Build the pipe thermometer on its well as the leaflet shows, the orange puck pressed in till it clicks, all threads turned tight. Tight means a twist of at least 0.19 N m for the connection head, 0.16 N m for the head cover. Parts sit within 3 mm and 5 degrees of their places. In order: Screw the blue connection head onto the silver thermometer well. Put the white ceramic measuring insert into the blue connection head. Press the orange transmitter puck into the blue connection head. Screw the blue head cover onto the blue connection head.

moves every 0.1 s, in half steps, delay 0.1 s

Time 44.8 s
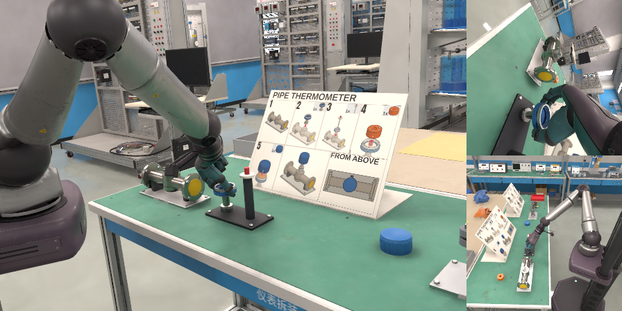C515 R488588499544586526450499586052t515512624i524578626m506579625r490543556l478541551e453492397

hold
R498502499t500510499i500495499m500495499
Rt501500500i501500500m500499500
Rt500498500i500502500m500502500
Rt500496500i500505500m500504500
Rt500491500i499512500m500512500r500499502l500499502
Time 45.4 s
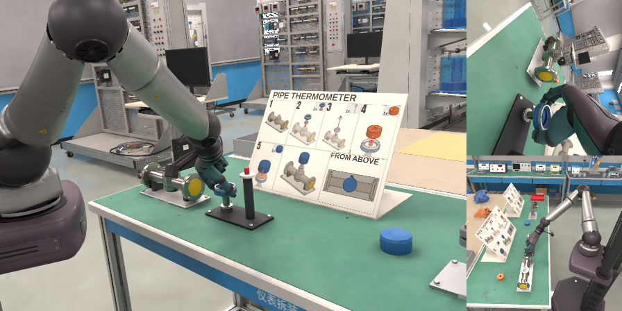C515 R488589499544586526450500586057t514509624i524580625m506581626r490543556l478541551e454492397

Rt501491500m500511500r500497503l500499504
Rt501496500i500507500m500507500r500498506l500499503
Rr500499504l501499505
Rr500500503
Rr500500502l501499504
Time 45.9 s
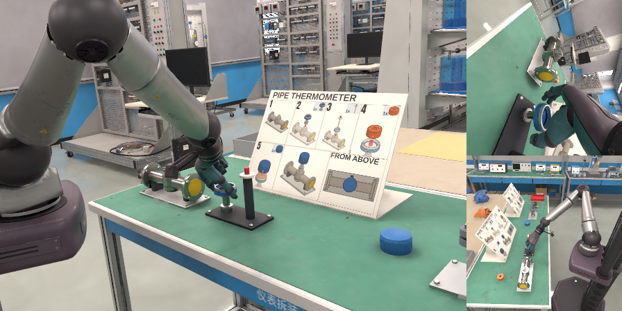C515 R488589499544586526450500586073t515503624i524591626m506591626r490540562l479540557e454492397

R498490499r500500502l500500502
R498476499r500500502
R498458499499498502500r500500502l500500501
R498446499498494503500r500500502
R502444501492482509500
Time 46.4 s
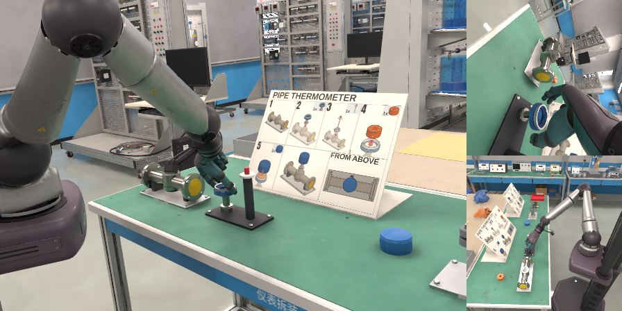C515 R488584499544586526449500586073t515503624i524591626m506591626r490540565l479539559e451489397

R504452500487464518500
R506460501480448525500
R507466500472438530500
R506468501468434530500
R506468501465432528500
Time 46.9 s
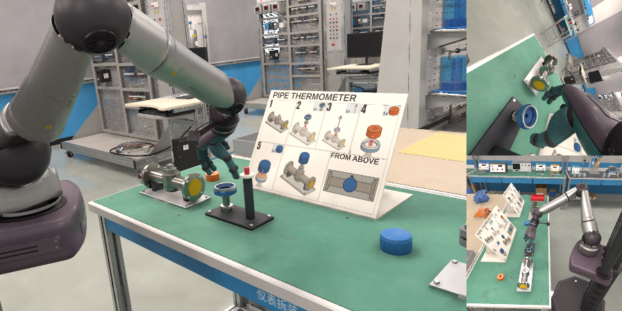C515 R488576499521595525424500565073t515503624i524591626m506591626r490540566l479539559e457490404

R505470503463436522500
R504474505464440518500
R502478504468448514500
R500482504473456509500
R499484502479468508500
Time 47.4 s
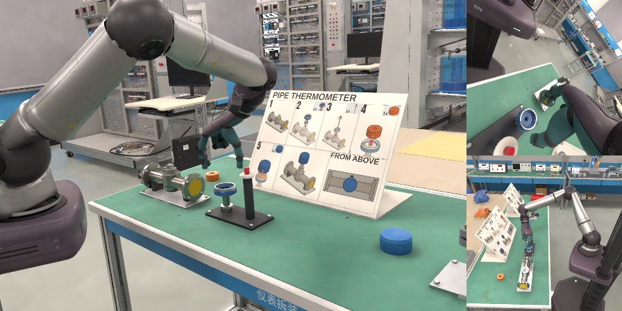C515 R489571500502600507405500531073t515503624i524591626m506591626r490540566l479539559e467494422

R499486502484478504500
R500490500
R500494500496494500500
hold
R498498499
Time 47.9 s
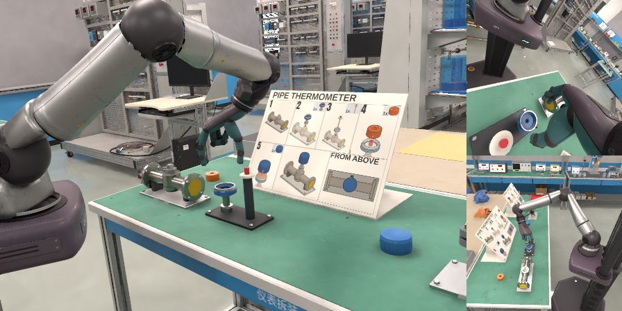C515 R489570500500600500402500521073t515503624i524591626m506591626r490540566l479539559e469495427

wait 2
R498516499
R498534499
R497556498
R497568498
R497570498
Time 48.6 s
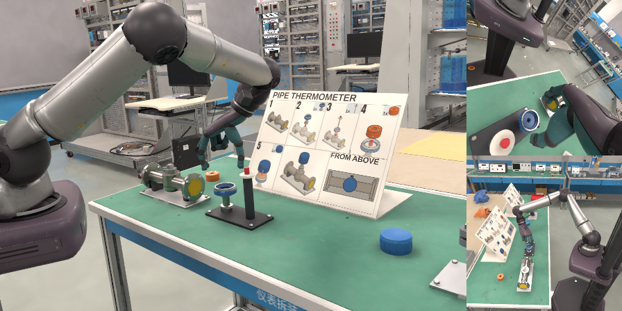C515 R489575500500600500402500521073t515503624i524591626m506591626r490540566l479539559e471498428

R498566499
R498554499
R498540499
R497524501
hold
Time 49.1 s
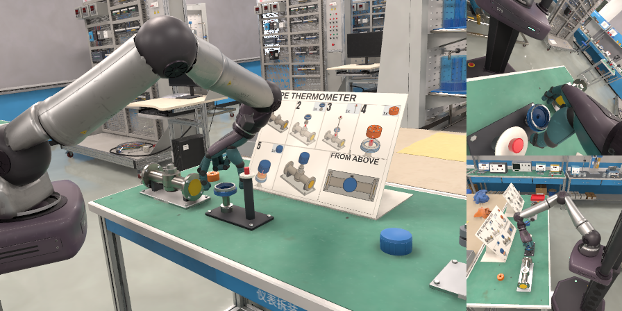C515 R488587500500600500402500521073t515503624i524591626m506591626r490540566l479539559e473502428

R498504499
Rt500506500i500495500m500494500
Rt500513500i500489500m500488500
Ri500489500m500488500
Rt500501500i500499500m500499500
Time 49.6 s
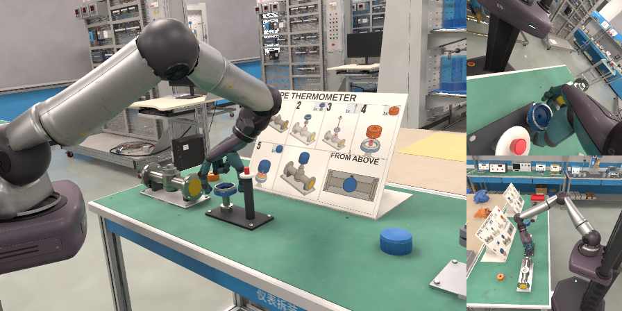C515 R488588500500600500402500521058t515510624i524583626m506583626r490540566l479539559e474503428

Rt500502500i500502500m500501499l500500499
Rt501509500i499499500m500499499r500500497l500500497
Rt501515499i499494500m500494499l501500497
Rm500495499r500500497
Rt501516498i500491499m500491499r500500497l501501498
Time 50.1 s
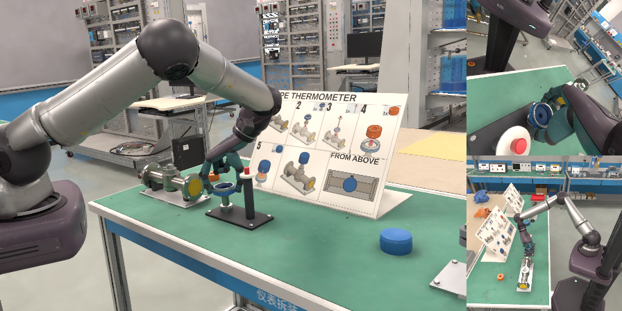C515 R489588500500600500402500521053t515514625i523582626m506581625r490540563l479539557e474503428

Rl501500498
Rm500491499r500500497l500500498
Rr500500497l500500498
Rt500517497i499493499l500500498
hold
Rr500501498l500501498
hold
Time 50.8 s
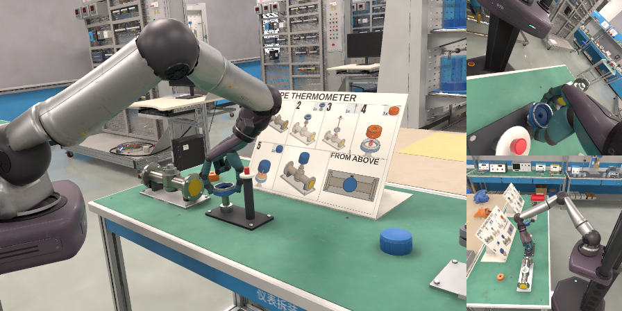C515 R488588500500600500402500521052t515513624i524580625m506580625r491541557l479541552e474503428

hold
R498480499r499501499l500501499
R498460499
R493434503500508500500
R488416509500518500500m500492498r500502499
R466408529500530500500
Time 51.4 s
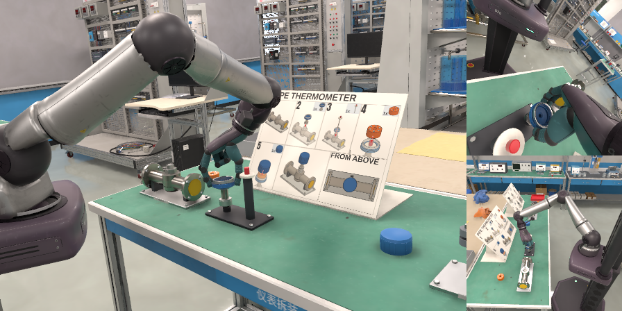C515 R488580500500600500403500524052t515514624i524581625m506580626r490542556l478542551e471498428

R446410551500540500500
R426418572500546500500
R413426585500550500500
R405430590502550501500
R404432592502552501500
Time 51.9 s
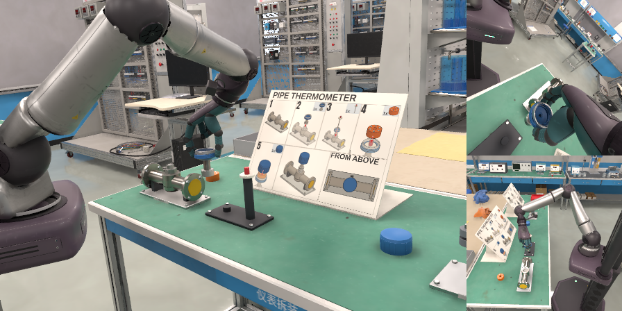C515 R475564514501600500415501552052t515514624i524581625m506580625r490543556l478542551e461485429

R404432592502552501500
R405432590502552501500
R411438584502548501500
R418446577502544501500
R431466563502538501500
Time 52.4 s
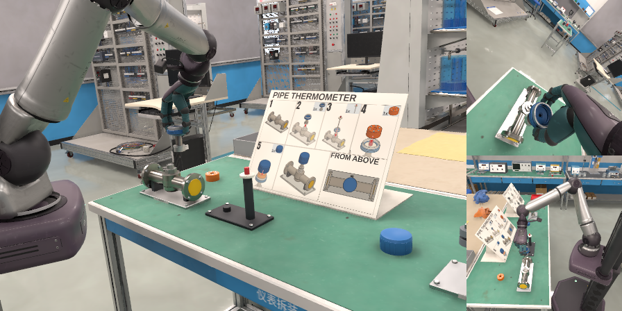C515 R457552532500600500437500578052t515514624i524581625m506580625r490543556l478542551e448472434

R446488551502530501500
R464508532501522498500
R481518516501514498500
R491518504
R497512501
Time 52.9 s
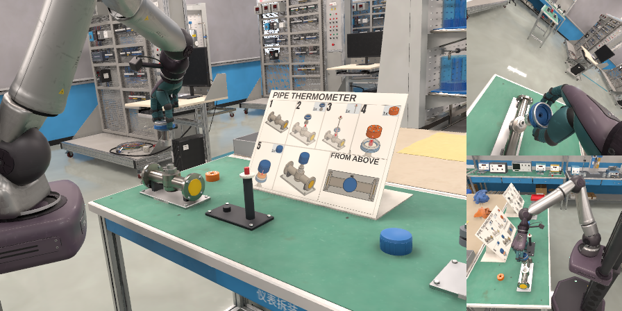C515 R450553539500600500450500586052t515514624i524581625m506580625r490543556l478542551e443469438

R498506499502502501500
hold
hold
hold
R500514496t502516498m500491498
R500530496
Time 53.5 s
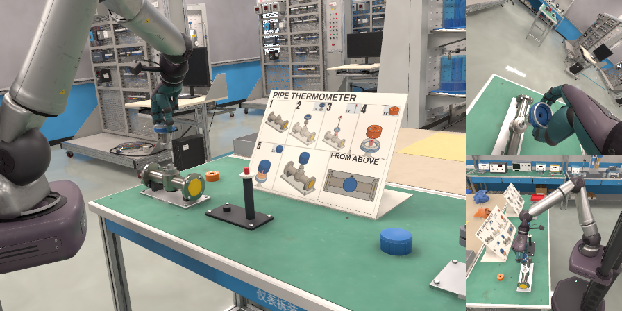C515 R449554539500600501450499587052t515514624i524581625m506580625r490543556l478542551e443469438

R503546495
R502550497
R500544496
R500534496
R500520496
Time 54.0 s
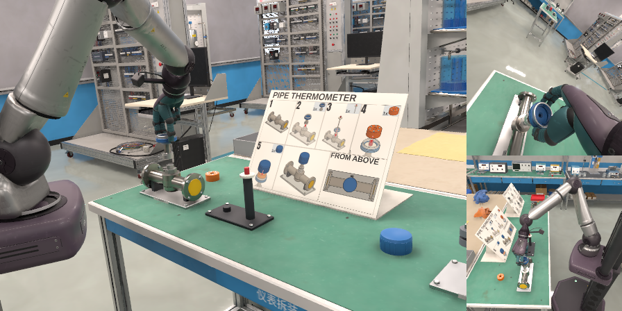C515 R450563539500600500450500587052t516514624i524581625m506580625r490543556l478542551e448472439

R499508497
hold
hold
hold
R499502497t500516498
R499506497
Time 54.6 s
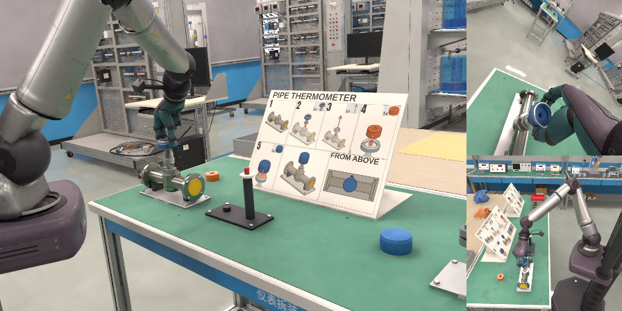C515 R450565539500600501450499587052t516514624i524581625m506580625r490543556l478542551e449473440

R499510497
R499510497
R499510497
R499510497
R498506499
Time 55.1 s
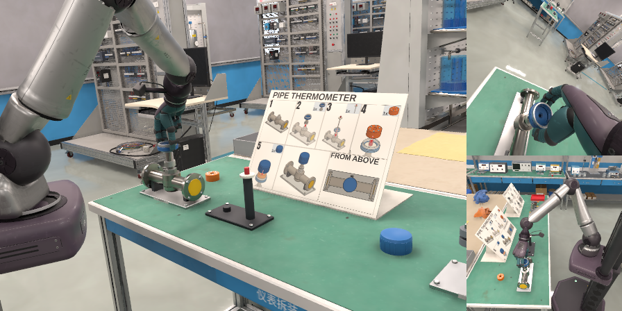C515 R450567539500600501450499587052t515513624i524580625m506579625r490543556l478542551e450474440

hold
R498496499
hold
hold
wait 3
R496500500498506499500t499519497
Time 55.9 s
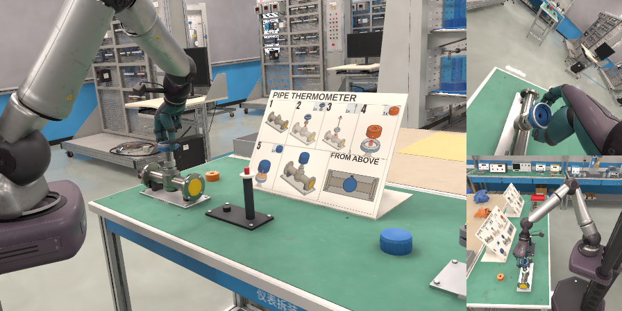C515 R450567539500600501450499587052t515513624i524580625m506579625r490543556l478542551e450474440

R494500499498518499500
R493500500498552499500
R493500500498586499500
R496500500498598499500t503519498
R496500500501592498500
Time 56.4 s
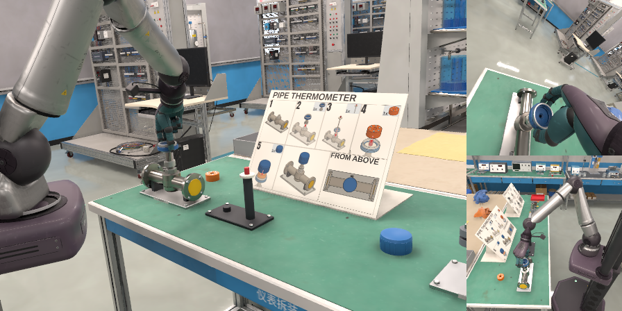C515 R450567539500600499477501597052t512512624i524579625m506579625r490543556l478542551e437466442

R497500498501580498500
R497500498501572498500
R497500498500564500500t506520497
R497500498500556500500
R497500498500550500500
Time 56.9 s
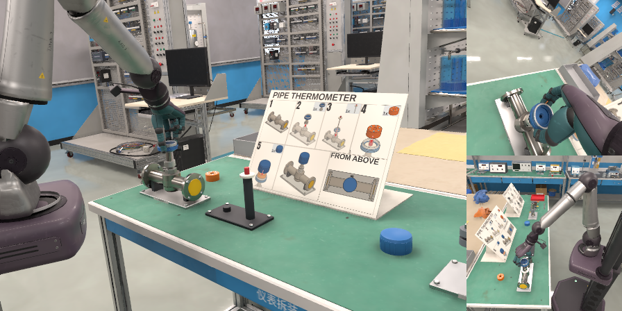C515 R450567539500600499529501596052t512512624i523579625m506579625r490543556l478542551e416459450

R497500498500548500500
R496500500500548500500
R496500500500548500500
R496500500500552500500
R496500500501560498500
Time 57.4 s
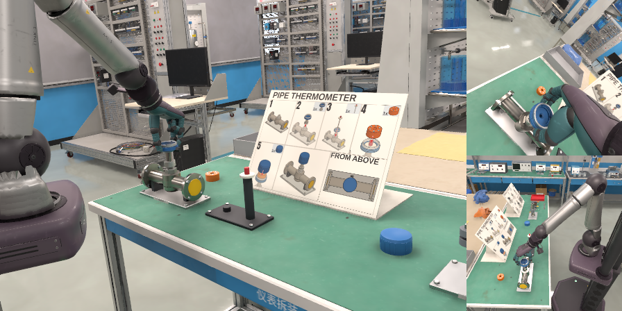C515 R450567539500600499559501581052t513513624i523579625m506580625r490543556l478542551e404458456

R496500500501566498500
R496498500501570498500t506519498m500491498
R497500501501588498500
R497500501500610500500
R496500502498628499500
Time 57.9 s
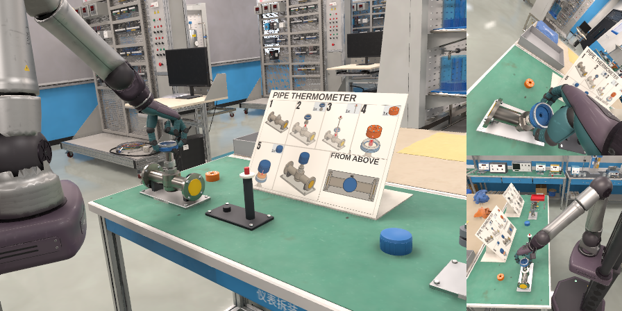C515 R450567538500600500590500544052t515514624i523581625m506580625r490543556l478542551e396459463

R496500502499636497500
R496500502499640497500
R497500501501640498500
R497500501500640500500
R497500501502640501500
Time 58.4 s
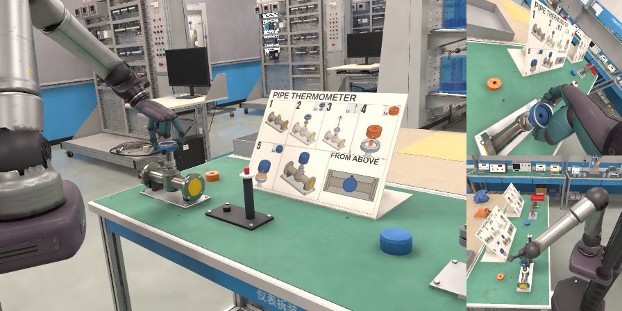C515 R450567538501600500589499455052t515514625i524581625m506580625r490543556l478542551e392468484

R497500501500640500500
R497500501500642500500t503517497i499491499
R497500501500642500500
R497500501502638501500
R498500499501606503500t500517497
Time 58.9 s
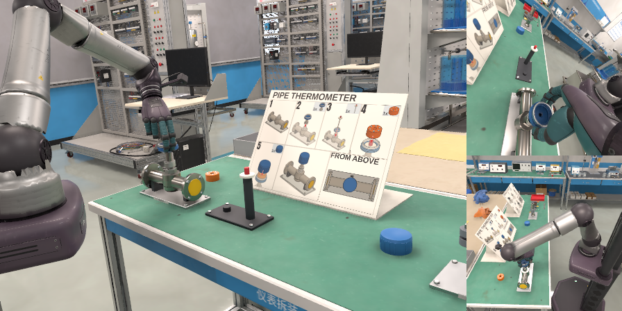C515 R449567539502600500514500401051t517515624i524581625m506580625r490543556l478542551e398480500

R498498499501564503500
R498498499
hold
hold
hold
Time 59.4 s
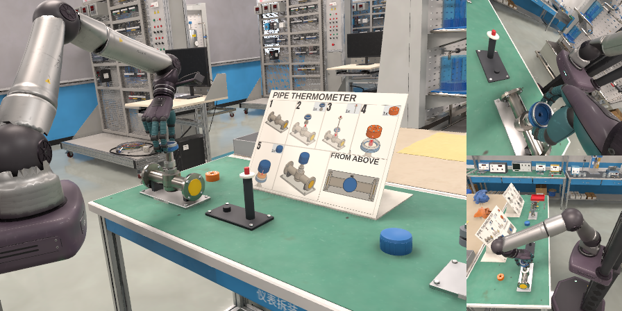C515 R449567539501600499477500403051t517514624i524581625m506580624r490543556l478542551e402483503

R498500499t500510499i499494500m500494499
Rt500502500i500499500m500499500
R499494497t500498500i500502500m500502500
R499488495500498500500t500496500i500504500m500504500
R499480495500486500500t500491500i500507500m500508500r500499501l500499501
R499474495500466500500t499490500i500509500m500510500r500499502l501498503
R499478497500430500500t499493500i500505500m500506501r500498506l501498505
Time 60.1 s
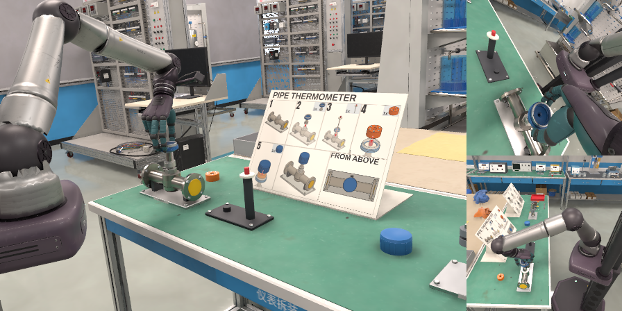C515 R449565539500600499480499402064t517508625i524587625m506587625r490542556l478541551e401482502

R499486497500398500500t498497500r500499504l500499504
R499494497500374500500r500497504
R498496499500364500500r500498503l500500502
R498496499500358500500r500499503
R498496499498358499500r500500502l501500502
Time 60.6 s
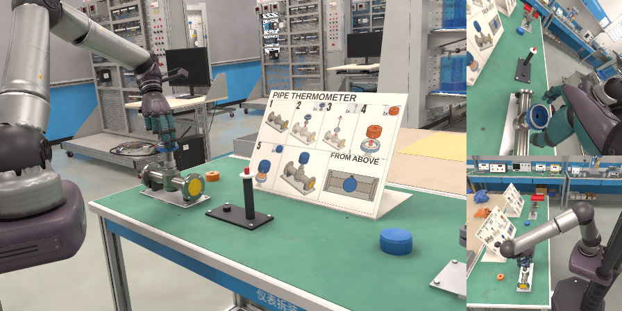C515 R450563539500600500550500414073t515503625i524591625m506591626r490539563l478539556e393472490

R497498498499358497500r500500502
R497498498499358497500r500500502l500500502
R497500498500356500500r500501501
R497500498500358500500r500501501
R497500498500368500500
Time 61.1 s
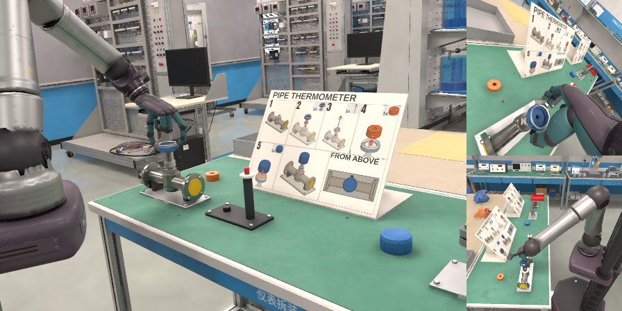C515 R450563539500600499600500493073t515503625i524591625m506591626r490540565l478539559e394461468

R497498498500378500500
R497498498502392501500
R498498496503410499500
R500496496503426499500
R502496497503436499500
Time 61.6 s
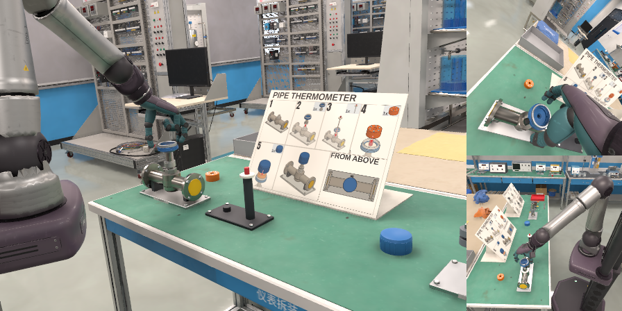C515 R449564539500600498576501565073t515503625i524591625m506591626r490540566l478539559e400457455

R503496499503442499500
R503498499503442499500
R501498498501442498500
R502498497500442500500
R501498498500442500500
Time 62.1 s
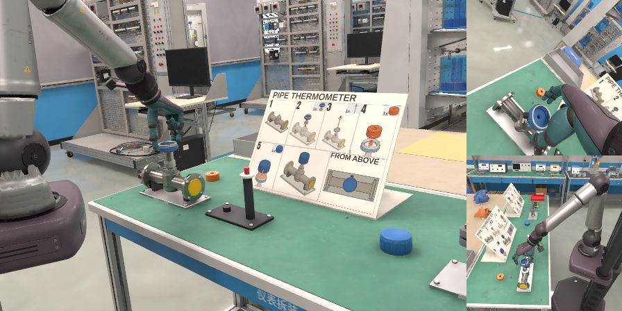C515 R449564538501600499544501590073t515503625i524591625m506591626r490540566l478539559e407457451

R501498498502440501500
R500496500502426501500
R498496499502406501500
R500496500502388501500
R501496498502372501500
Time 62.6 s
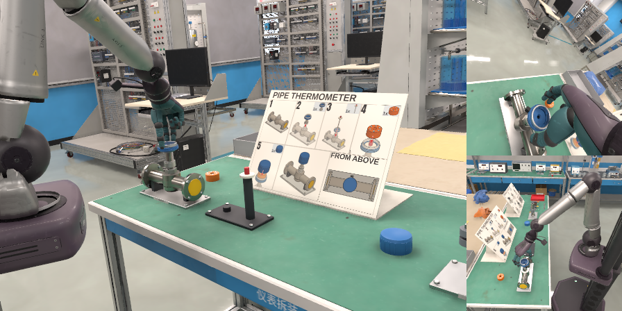C515 R449564539501600498496502600073t515503625i524591625m506591626r490540566l478539559e422460449

R501496498502364501500
R500498496501360503500e619562539
R501500494501358503500
R501502494499358502500
R501502494497358501500
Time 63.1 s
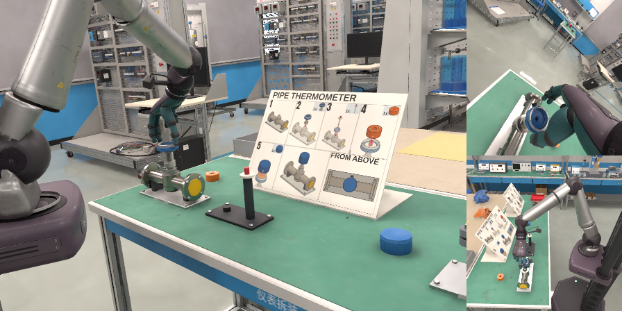C515 R449563539500600500417500556073t515503625i524591625m506591626r490540566l478539559e444472456

R503502495498358499500
R502502497497358498500t500504500i500495500m500496500
R502502497497358498500
R499508497497372498500t500501500i500499500m501500500
R499518497497398498500t500505500i500497500m500498499l501500500
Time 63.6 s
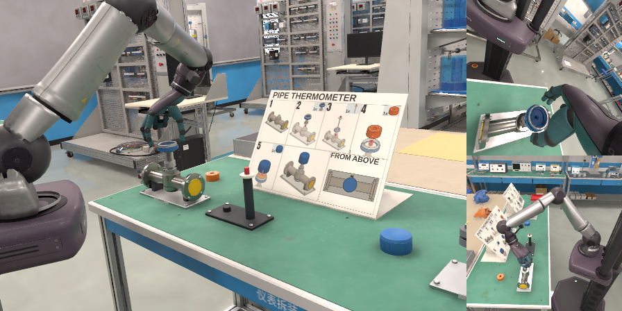C515 R449563539500600501407500464066t515506625i524587625m506587626r490540566l478539559e453485472

R499524497497430498500t500502500i500496500m500496500e495526551
R499522497497460498500t500511500i500489500m500488500
R499514497t500502500i500498500m500498500
R499506497498496499500t500510499i499496500m500496499r500500498l500500499
R499502497499522497500t501515499i499494500m500496499r500500497l500500497
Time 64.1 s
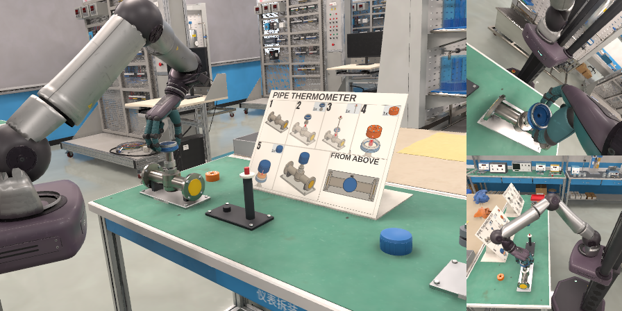C515 R449567539500600500428500430056t515511625i524581625m506581625r490540566l479539559e453488478

R499502497501566498500t501517498i499492500m500494499
R498500496501606498500t502518498i499490499m500493499r500500497
R498500496502634501500t502519498i499490499m500492499r500500497l501501498
R498500496502646501500l501501498
R498500496502650501500t503519497m500494499r500500497l501501498
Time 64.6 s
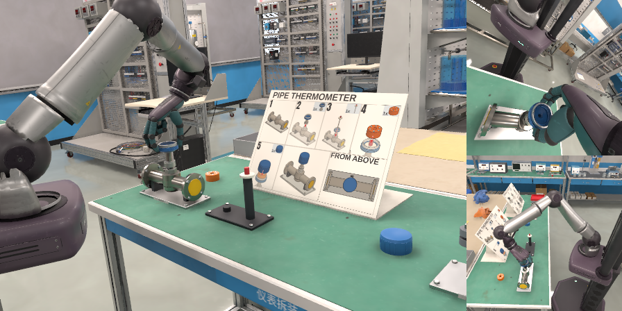C515 R450567539501600500402501478052t514512625i524579625m506579625r490540561l479540556e453482468

R498500496502650501500r500500497l500500498
R498500496502650501500e421422422
R498500496502650501500r500501498l500500498
R498500496502650501500
R498500496500648500500
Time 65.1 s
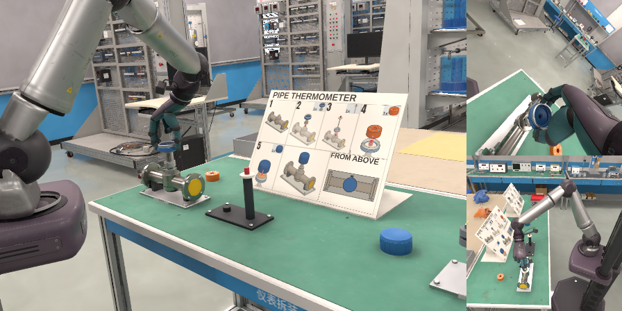C515 R450567539501600499430501571052t513512624i524578625m506578625r491540558l479540553e438467453

R498500496500642500500t505520498i499493499r499501499l500501499
R496500495501632498500
R496500495501608498500t506520497r499501499
R496500495504584498500
R495500497503566499500
